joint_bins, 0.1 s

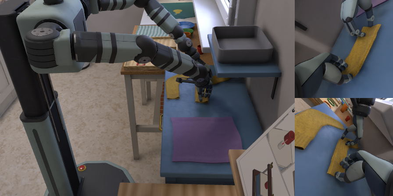R joints 84 -13 29 41 -1 -21 -59, 592 89 800, 2 -1 -100, 47 89 0, 21, tips 13 22 104, 18 56 105, 3 56 105, -10 57 102. L joints 91 31 38 70 6 -1 -65, 610 228 793, 0 0 -100, -90 44 -1, 21, tips 13 -22 104, 18 -56 105, 4 -56 105, -10 -57 102. Torso joints 766. Base. Camera 408 -991 1537, -5 83 -56, 100 2 -6

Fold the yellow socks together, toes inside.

128 128 128 128 128 128 128 47 128 129 128 128 127 128 128 126 128 128 127 128 128 128 128 128 128 128 128 44 128 127 128 128 129 128 128 129 128 128 129 128 128 128 128 128
